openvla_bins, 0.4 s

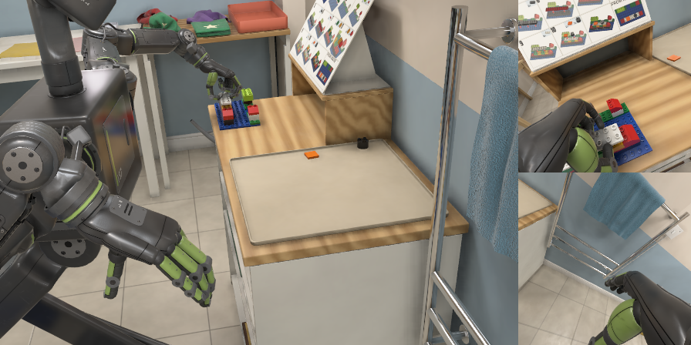R -124 141 682, 6 88 47, 100 -6 -3, 96, tips 15 -12 123, 21 106 124, 4 106 125, -13 107 122, -28 104 102. L -105 -226 1748, 12 98 18, -98 14 -12, 16, tips 17 -25 107, 17 -67 109, 7 -45 64, -10 -43 57, -22 -41 52. Base. Camera 679, -6 -88 -47

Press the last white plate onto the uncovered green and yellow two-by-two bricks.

128 128 128 128 128 128 255 128 128 128 128 128 128 128 128 128 128 128 128 128 128 128 129 128 129 128 128 128 34 127 130 129 128 125 129 128 128 131 128 129 130 129 129 130 128 128 128
